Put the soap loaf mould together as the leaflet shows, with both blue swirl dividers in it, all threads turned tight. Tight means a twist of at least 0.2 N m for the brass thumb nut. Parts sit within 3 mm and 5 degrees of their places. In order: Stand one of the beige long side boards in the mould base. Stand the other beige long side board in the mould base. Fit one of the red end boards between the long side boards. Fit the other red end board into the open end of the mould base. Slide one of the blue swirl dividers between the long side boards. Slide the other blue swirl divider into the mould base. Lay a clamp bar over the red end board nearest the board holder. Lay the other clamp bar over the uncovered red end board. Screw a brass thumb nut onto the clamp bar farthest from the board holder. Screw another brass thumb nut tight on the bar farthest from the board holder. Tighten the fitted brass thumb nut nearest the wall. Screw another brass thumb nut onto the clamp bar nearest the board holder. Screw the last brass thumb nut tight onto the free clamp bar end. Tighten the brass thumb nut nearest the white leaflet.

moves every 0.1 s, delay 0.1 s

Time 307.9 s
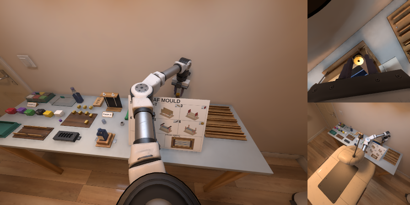C544 R547627406500600501589500454036e489572335

R500500500501446500500
R500500500501446500500
R499500500500446500500
R500500500500445500500
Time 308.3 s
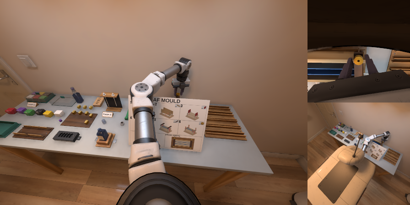C544 R547627406500600501599500515036e489572335

R500500500501445500500
R500500500501446500500e498502500
R500500500501446499500
R500500500500445499500
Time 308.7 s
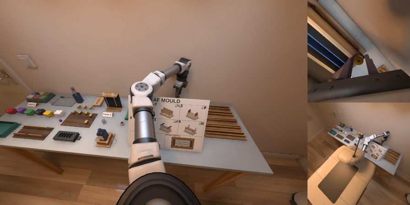C544 R546627406500600501551499586036e489571335

R500500500500445500500
R500500500500457500464
R500500500500479500500
R500500500500494500500
